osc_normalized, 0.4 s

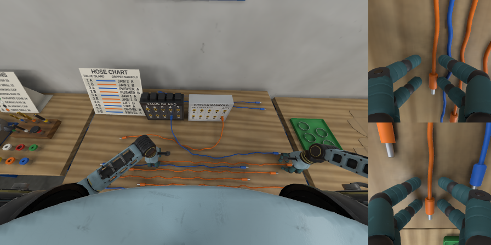R 265 -567 865, -1 0 -100, 100 -3 -1, 22, tips 19 -19 131, 19 19 131, -19 19 131, -19 -19 131. L 291 157 874, 0 0 -100, -100 3 0, 23, tips 19 19 131, 19 -19 131, -19 -19 131, -19 19 131. Base. Head 0 60. Camera 119 -2 1574, 51 0 -86, 0 -100 0

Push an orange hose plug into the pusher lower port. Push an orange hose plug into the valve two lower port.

[0.000, 0.000, 0.000, 0.000, 0.000, 0.000, 0.60, 0.000, 0.000, 0.000, 0.000, 0.000, 0.000, 0.000, 0.000, 0.000, 0.000, 0.000, 0.000, 0.002, 0.005, -0.037, -0.001, 0.001, -0.021, 0.59, 0.000, 0.000, 0.000, 0.000, 0.000, 0.000, 0.000, 0.000, 0.000, 0.000, 0.000, 0.000, 0.000, 0.000, 0.000, 0.000, 0.000]
